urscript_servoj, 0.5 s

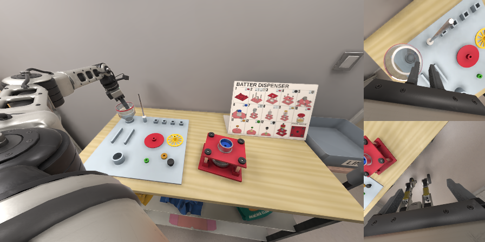R joints 117 48 -93 115 -67 97 -112, 365 -172 330, 0 0 -100, 0 -100 0, 110. L joints 80 85 -89 50 -73 74 -55, 372 680 157, 25 -8 -97, -30 -95 0, 24. Torso joints 465. Base. Head 39 39. Camera 107 54 529, 60 49 -63, 63 -78 0
servoj([2.0353, 0.8371, -1.6275, 2.0083, -1.1656, 1.6973, -1.9529]) # right
rq_move(0) # right
servoj([1.4044, 1.4773, -1.5466, 0.8756, -1.2761, 1.2990, -0.9556]) # left
rq_move(199) # left
set_torso([0.465])
set_base([0.000, 0.000, 0.0000])
set_head([0.6779, 0.6817])

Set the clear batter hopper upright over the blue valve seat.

servoj([1.3971, 1.4695, -1.5472, 0.8458, -1.2668, 1.2921, -0.9718]) # left
set_base([0.000, 0.000, 0.0001])
